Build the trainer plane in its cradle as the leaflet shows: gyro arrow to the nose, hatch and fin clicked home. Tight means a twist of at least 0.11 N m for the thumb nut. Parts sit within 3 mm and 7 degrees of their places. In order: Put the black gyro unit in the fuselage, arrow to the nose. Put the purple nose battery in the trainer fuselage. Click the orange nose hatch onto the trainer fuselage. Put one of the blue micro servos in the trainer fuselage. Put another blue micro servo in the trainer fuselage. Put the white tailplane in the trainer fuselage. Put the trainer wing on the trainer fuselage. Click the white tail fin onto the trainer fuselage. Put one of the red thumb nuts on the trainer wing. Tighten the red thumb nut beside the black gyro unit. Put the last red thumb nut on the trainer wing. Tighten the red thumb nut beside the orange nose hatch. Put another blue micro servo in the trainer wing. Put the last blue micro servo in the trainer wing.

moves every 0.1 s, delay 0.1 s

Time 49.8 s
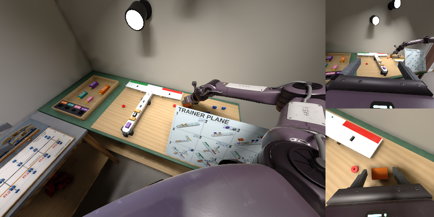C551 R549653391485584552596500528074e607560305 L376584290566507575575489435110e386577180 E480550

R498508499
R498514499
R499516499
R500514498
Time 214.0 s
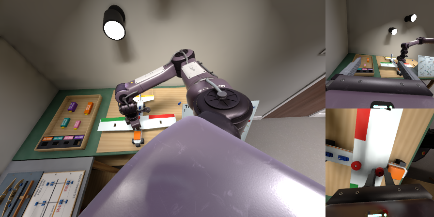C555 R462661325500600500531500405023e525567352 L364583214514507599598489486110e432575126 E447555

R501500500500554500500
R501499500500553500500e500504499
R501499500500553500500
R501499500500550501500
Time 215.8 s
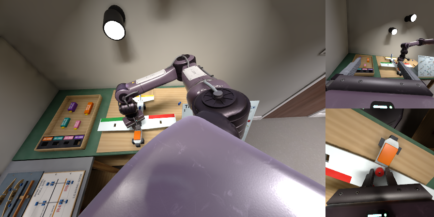C555 R462661325500600500421500439032e527571351 L364583214514507599598489486110e432575126 E447555

R501500500500448500500
R501500500500446501500
R501499500500446501500
R502499501500446500500e495492501
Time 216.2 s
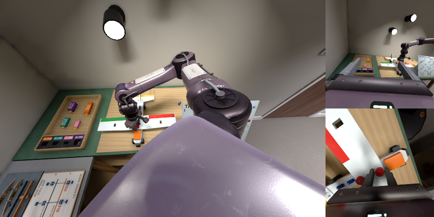C555 R462661325500600500487500401032e526568352 L364583214514507599598489486110e432575126 E447555

R501499500500446500500
R501500500500446500500
R501500500500447500500
R501500500500447500500e495493501
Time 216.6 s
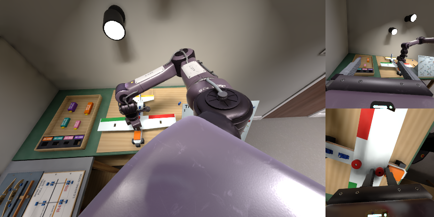C555 R462661325500600500564500423032e525565352 L364583214514507599598489486110e432575126 E447555

R502499500500446500500
R502499500500446500500
R501500500500446500500e495492501
R501500501500446500500
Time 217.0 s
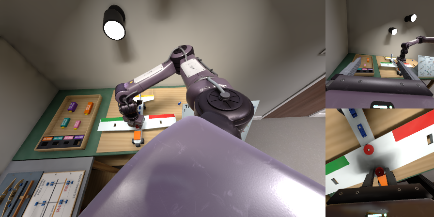C555 R462661325500600500600500493032e523562353 L364583214514507599598489486110e432575126 E447555

R501499501500446500500
R501499500500447500500
R502500500500446500500e494491500
R501499500500446501500
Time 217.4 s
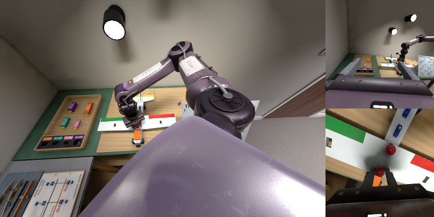C555 R462661325501600500579499561032e522560353 L364583214514507599598489486110e432575126 E447555

R501499500499447501500
R502500500500446500500
R502500500500446500500e492490499
R501499500500446500500
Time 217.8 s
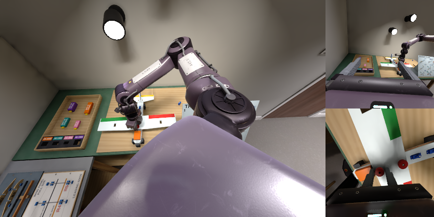C555 R462661325500600500499500600032e520555353 L364583214514507599598489486110e432575126 E447555

R500499500500446500500
R502500500500446500500
R502500500500447500500
R501499500500447500500e491489498
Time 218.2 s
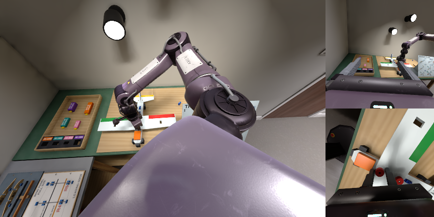C555 R462662325500600500426500568032e518551352 L364583214514507599598489486110e432575126 E447555

R501499500500446500500
R501499500500450500500
R501500500500469500500
R502500501500489500500
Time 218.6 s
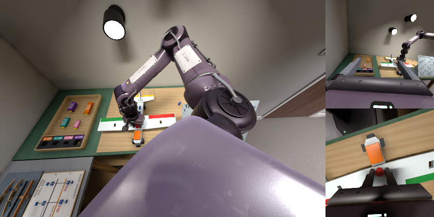C555 R462661325500600500400500505032e515547352 L364583214514507599598489486110e432575126 E447555

hold
hold
R501499500499501500479
R501499500500504500500
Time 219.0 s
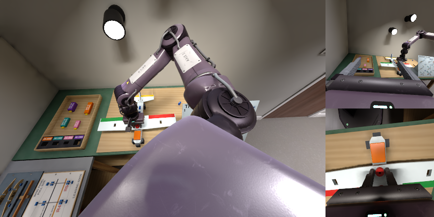C555 R462661325500600500400500495032e515547352 L364583214514507599598489486110e432575126 E447555

R501500501500523500500
R502500500500543500500
R502500501500552500500
R501500500500553501500e504509501
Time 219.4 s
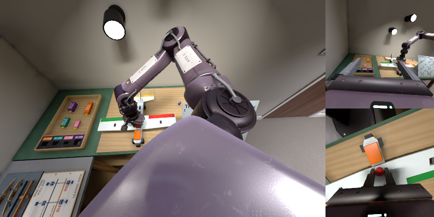C555 R462661325500600500408500538023e518550352 L364583214514507599598489486110e432575126 E447555

R502500500500554501500
R501500500500554500500
R501500500500554500500
R501500500500554500500e502508500
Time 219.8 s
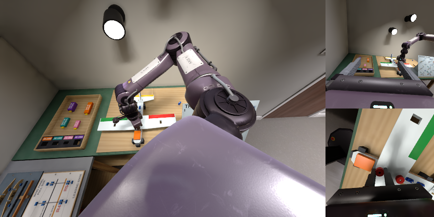C555 R462661325500600500456500590023e519553353 L364582214514507599598489486110e432575126 E447555

R502500500500553500500
R502500500500553500500
R502500500500554500500
R502500500500554500500e500506499
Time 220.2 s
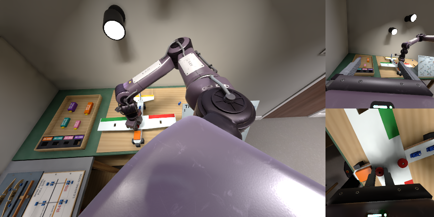C555 R462661325500600500535500594023e522557353 L364583214514507599598489486110e432575126 E447555

R501500501500554500500
R501500501500554500500
R501500500500554500500
R501500500500554500500
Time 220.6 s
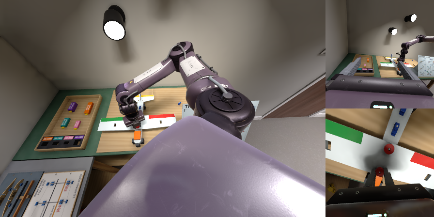C555 R462662325500600500596500528023e524562353 L364583214514507599598489486110e432575126 E447555

R502500500500554500500e500506499
R502500500500553500500
R502500500500553500500
R501500500500554500500
